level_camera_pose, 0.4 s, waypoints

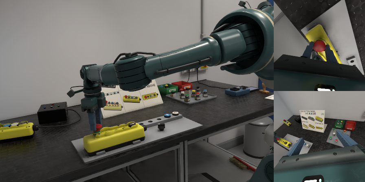R 454 24 1269, -78 44 44, 50 1 87, 110. L -183 341 860, -1 100 0, 28 0 96, 40. Base. Camera 459, -2 24 97, 100 7 0
R614506567422544544550501587110 L454585465499600500528500596040 B500500500

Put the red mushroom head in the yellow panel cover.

L454589465500600501528499596030
